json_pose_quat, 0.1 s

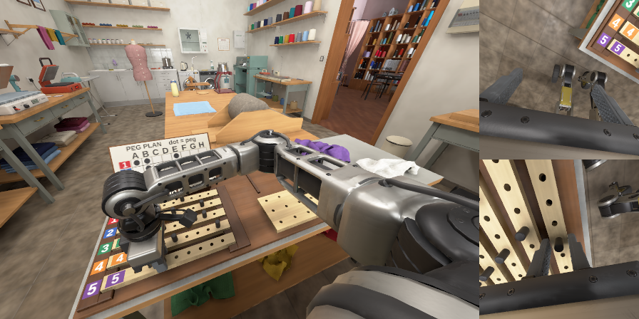R 369 -15 43, 0 0 -100, -97 26 0, 28. L 333 228 183, 0 0 -100, 0 -100 0, 110. Base. Head -36 33. Camera 112 -52 439, 68 -49 -55, -59 -81 0
{"right": {"position": [0.369, -0.015, 0.043], "rotation": [0.001, 0.608, -0.794, -0.001], "gripper": 0.028}, "left": {"position": [0.333, 0.228, 0.183], "rotation": [0.000, 1.000, 0.000, 0.000], "gripper": 0.110}, "base": [0.000, 0.000, 0.000], "head": [-0.628, 0.577]}

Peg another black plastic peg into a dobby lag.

{"right": {"position": [0.369, -0.015, 0.054]}}
